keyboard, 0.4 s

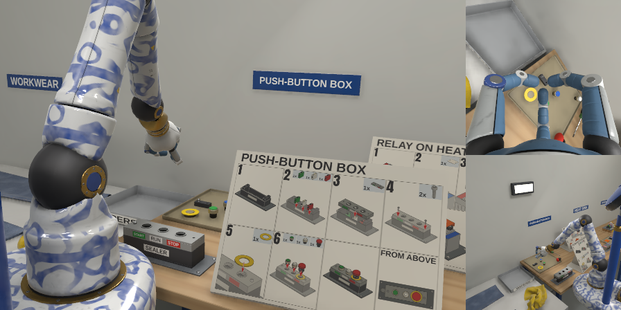R -170 280 1182, 10 63 77, 99 -16 0, 17, tips 0 -16 132, 14 8 133, -14 8 133. Base. Camera 468, 1 23 97, 100 -3 0

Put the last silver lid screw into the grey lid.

B 33 -16 0.1
